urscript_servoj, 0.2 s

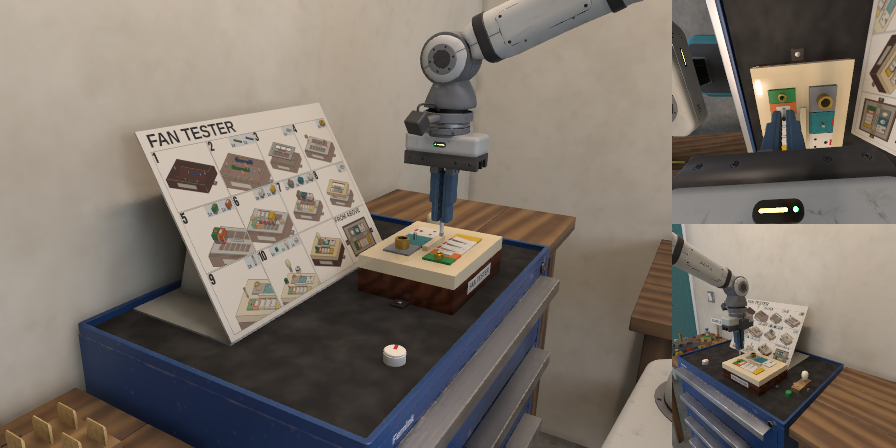R joints -8 2 115 0 64 -87, 453 56 133, 0 0 -100, 100 9 0, 5. Torso joints 476. Camera 48 828 389, 59 -75 -30, -78 -62 1
servoj([-0.1390, 0.0289, 1.9985, 0.0015, 1.1170, -1.5259])
rq_move(243)
set_torso([0.476])

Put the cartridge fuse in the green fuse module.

servoj([-0.1576, 0.0353, 2.0172, 0.0093, 1.0933, -1.5106])
rq_move(240)
